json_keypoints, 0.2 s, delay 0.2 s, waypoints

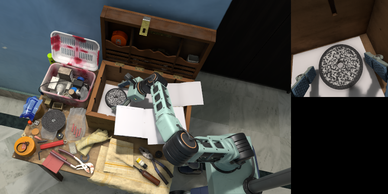R 535 -299 43, 60 -12 -79, -21 -98 -1, 122. Camera 538 290 1240, -11 -44 -89, -99 2 11
{"arm": {"points": [463.4, -284.9, 137.5, 550.5, -230.0, 43.3, 520.2, -369.0, 41.7]}}

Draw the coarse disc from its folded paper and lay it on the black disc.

{"arm": {"points": [462.2, -285.3, 211.1, 549.3, -230.6, 116.9, 519.2, -369.7, 115.8]}}
